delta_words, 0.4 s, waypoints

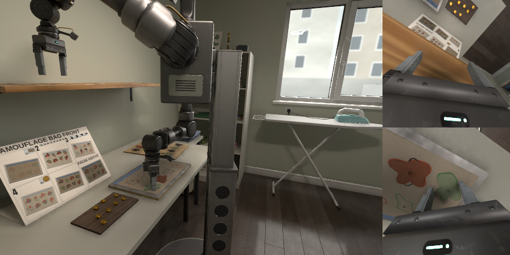R -171 493 877, 0 100 0, 29 0 -96, 60. L -522 -16 790, 0 100 0, -2 0 -100, 110. Base. Camera 524, 1 23 97, 100 -2 0

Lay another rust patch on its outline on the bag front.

R up 23 away 13 tipaway 0 open 4 L near 1
